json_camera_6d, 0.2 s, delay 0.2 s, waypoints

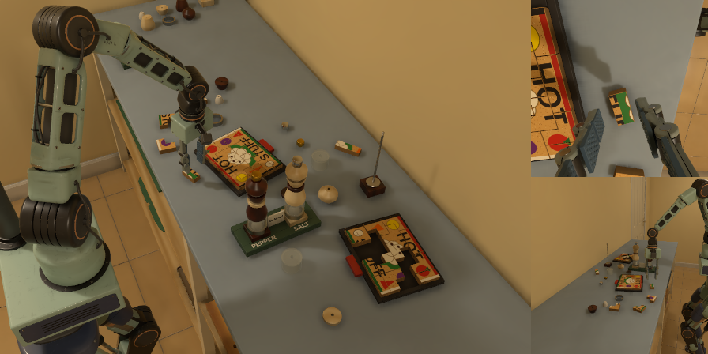R -200 -45 1521, -8 63 77, -69 52 -50, 42. Base. Camera 1135, 0 -70 -72
{"arm": {"position": [-0.200, -0.045, 1.521], "rotation": [0.716, 0.577, -0.394, -0.693, 0.519, -0.499], "gripper": 0.042}, "base": [0.000, 0.000, 0.000]}

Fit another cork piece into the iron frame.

{"arm": {"position": [-0.200, -0.038, 1.528], "rotation": [0.724, 0.572, -0.386, -0.684, 0.522, -0.510], "gripper": 0.042}, "base": [0.000, 0.000, 0.000]}
